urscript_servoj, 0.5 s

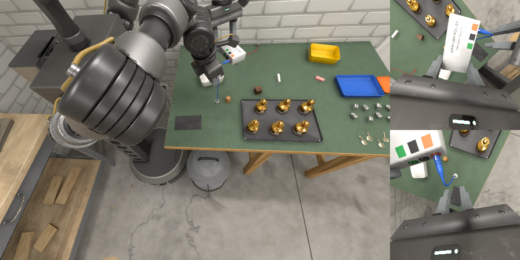R joints 131 16 -99 108 -68 26 -21, 482 -47 302, 19 20 -96, 50 -86 -8, 23. L joints 143 13 -119 94 -52 45 -60, 523 66 354, 13 -22 -97, -87 -50 0, 54. Torso joints 726. Base. Camera 474 -464 737, -9 44 -89, 100 5 -7
servoj([2.2902, 0.2855, -1.7285, 1.8796, -1.1806, 0.4621, -0.3719]) # right
rq_move(201) # right
servoj([2.5005, 0.2268, -2.0856, 1.6403, -0.9100, 0.7771, -1.0465]) # left
rq_move(131) # left
set_torso([0.726])
set_base([0.000, 0.000, 0.0000])

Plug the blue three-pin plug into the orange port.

servoj([2.2901, 0.2890, -1.7285, 1.8822, -1.1803, 0.4615, -0.3725]) # right
servoj([2.5011, 0.2252, -2.0830, 1.6399, -0.9098, 0.7771, -1.0435]) # left
rq_move(162) # left
set_base([0.000, 0.000, -0.0337])
